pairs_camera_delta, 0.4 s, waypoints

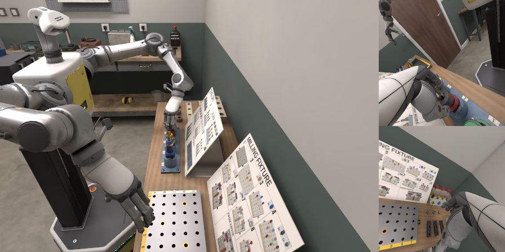R -144 191 512, -1 84 55, 86 28 -42, 104, tips 9 -10 133, 25 112 135, 7 113 135, -11 113 131. L -96 -7 1124, 0 83 56, 34 -52 78, 34, tips 14 -25 134, 25 -75 136, 7 -75 135, -11 -71 132. Base. Camera 735, 0 -84 -55

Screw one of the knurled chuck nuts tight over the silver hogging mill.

R: position x=-1 y=+1 z=-1 rotation rx=+0.1 ry=+0.0 rz=+0.0 | L: position x=+0 y=+1 z=-1 rotation rx=+0.0 ry=+41.9 rz=+28.3 grip=-16 thumb thumb_x=+2 thumb_y=-22 thumb_z=-6 index index_x=-2 index_y=+16 index_z=-4 middle middle_x=+0 middle_y=+8 middle_z=-2 ring ring_x=+0 ring_y=+1 ring_z=+0 | base forward=+0 left=+0 turn_left=+0.0
